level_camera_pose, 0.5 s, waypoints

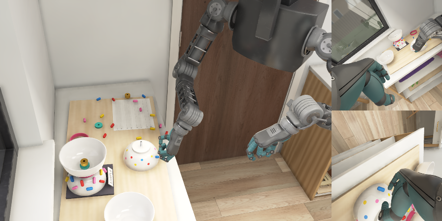R 17 1098 1087, -74 59 32, 8 55 -83, 21, tips 17 22 107, 17 72 108, 6 44 74, -10 40 66. L 361 870 851, 0 100 0, 98 0 20, 40, tips 15 -19 125, 23 -74 125, 6 -74 125, -10 -40 66. Base. Camera 1183, 3 63 78, 100 -4 0
R504774522426559532508555417021t500500500i500500500m500500500r500500500 L590717463500600500598500520040t500500500i500500500m500500500r500500500 B500500500

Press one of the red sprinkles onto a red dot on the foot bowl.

R476764539456586526500529404021t500500501i500501500r500500501 L590718463500600500598500520040t500500499
